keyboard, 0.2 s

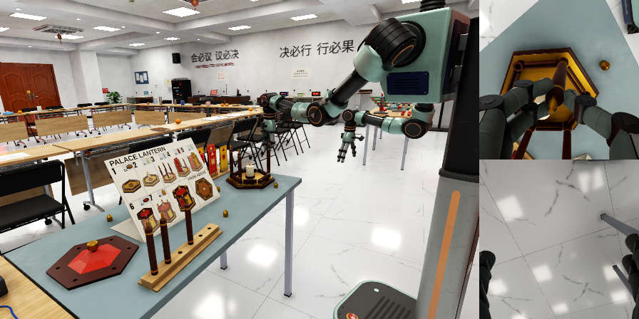R 592 421 1442, 0 100 0, -76 0 -65, 126, tips 0 -75 146, 12 74 147, -12 74 147. L 135 317 1299, -2 100 8, 34 9 -94, 5, tips 0 11 144, 12 -13 145, -12 -10 145. Base. Camera 1249, -1 28 96, 100 3 0

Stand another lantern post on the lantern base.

L> f7 x5
